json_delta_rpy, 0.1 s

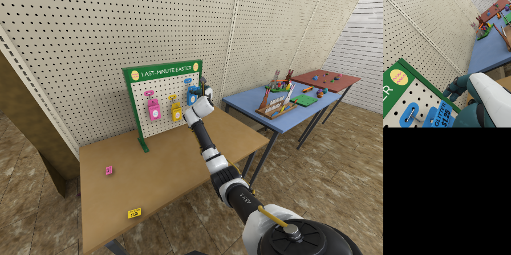R 687 -500 1143, 99 -1 -15, -1 -100 1, 63, tips 14 8 124, 24 85 125, 6 85 125, -10 41 64, -22 40 58. Base. Head -34 34. Camera 92 -54 1438, 66 -46 -60, -56 -83 3

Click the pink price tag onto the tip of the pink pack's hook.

{"arm": {"position": {"x": -5.9, "y": 0.4, "z": -0.1}}}
